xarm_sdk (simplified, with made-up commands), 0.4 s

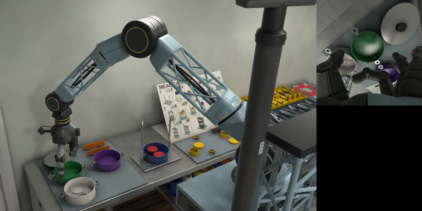R 710 394 96, -1 -1 -100, 80 -60 0, 142, tips 0 -85 176, 30 123 158, 0 80 179, -30 -26 119. Base. Camera -506 774 972, 74 -51 -45, -56 -83 2
arm.set_servo_cartesian([710.1, 394.3, 96.4, -179.9, 0.5, 53.1])
arm.set_gripper_position(795)
arm.move_thumb(0.0, -85.4, 175.5)
arm.move_index(30.3, 123.0, 158.5)
arm.move_middle(0.0, 80.3, 178.5)
arm.move_ring(-30.3, -25.5, 119.4)
base.move(0.0, 0.0, 0.0)

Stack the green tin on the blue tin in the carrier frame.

arm.set_servo_cartesian([708.6, 394.9, 78.2, -179.9, 0.5, 53.1])
arm.set_gripper_position(799)
arm.move_thumb(0.0, -85.4, 176.5)
arm.move_index(30.3, 122.9, 158.6)
arm.move_middle(0.0, 80.8, 178.4)
arm.move_ring(-30.3, -25.4, 119.6)
base.move(0.1, 0.0, 0.0)
